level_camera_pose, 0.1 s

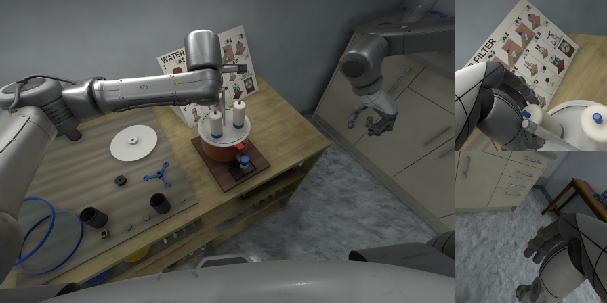R 418 461 406, 0 100 0, 91 0 -42, 42, tips 14 22 134, 26 79 135, 7 80 135, -11 44 71. L -38 433 513, 3 100 -1, 7 -1 -100, 35, tips 14 -25 134, 26 -76 135, 7 -76 136, -11 -43 71. Base. Head -6 56. Camera 666, 0 83 56, 100 0 0
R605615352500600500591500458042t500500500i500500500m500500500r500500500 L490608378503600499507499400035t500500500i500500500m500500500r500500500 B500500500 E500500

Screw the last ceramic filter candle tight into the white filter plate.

R604615352500600500591500458042 L490608378502600500509499400021t500496499i499501500m500502499
